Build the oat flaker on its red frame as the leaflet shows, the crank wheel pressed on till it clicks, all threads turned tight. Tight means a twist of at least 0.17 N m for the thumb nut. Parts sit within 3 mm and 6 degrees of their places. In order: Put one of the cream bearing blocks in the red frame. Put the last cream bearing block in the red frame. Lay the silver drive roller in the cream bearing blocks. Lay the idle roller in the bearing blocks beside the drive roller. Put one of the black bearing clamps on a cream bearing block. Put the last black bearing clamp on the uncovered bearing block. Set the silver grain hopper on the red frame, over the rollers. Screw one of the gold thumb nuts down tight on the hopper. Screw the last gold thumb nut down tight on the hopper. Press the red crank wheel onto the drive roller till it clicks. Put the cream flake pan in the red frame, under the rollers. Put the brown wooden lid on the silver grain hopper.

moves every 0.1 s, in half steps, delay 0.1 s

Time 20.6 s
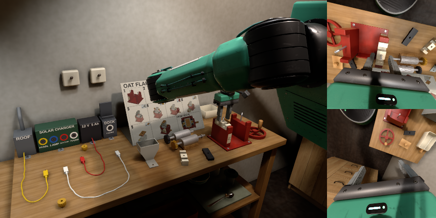C524 R644571523500600500415500552100e727515480 L573617489499600499411498454042e499563433

L453414464500512500500
L430452449500516500500
L415494435500520500500
L407528432500522500500
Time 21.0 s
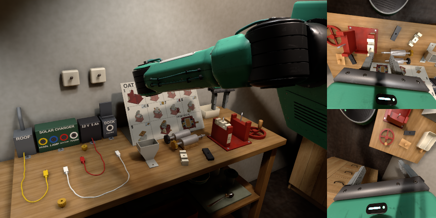C524 R644570523500600500415500552100e727514480 L562605482499600500407499462048e490557428

L409552431500522500500
L412564434500522500500e438504412
L417574436500520500500e445502412
L423578441500518500500
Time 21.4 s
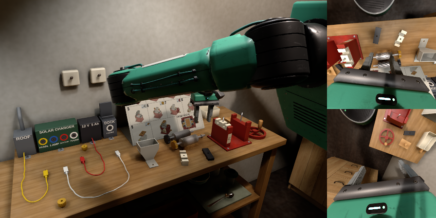C524 R644570523500600500415500552100e727515480 L540619466500600500402500480048e471558404

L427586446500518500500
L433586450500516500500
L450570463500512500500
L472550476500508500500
